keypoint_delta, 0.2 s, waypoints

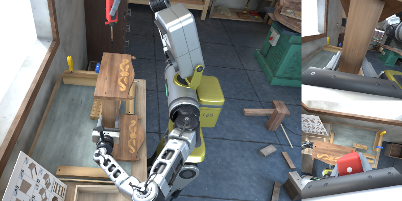R -118 501 1116, -31 94 -13, -41 -1 91, 42. L -90 869 825, 0 0 100, 100 0 0, 60. Base. Camera 1166, 7 67 74, 99 -11 0

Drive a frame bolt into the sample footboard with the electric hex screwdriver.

R504504492501497501501499479 L500500500490500500511500501 B500500500
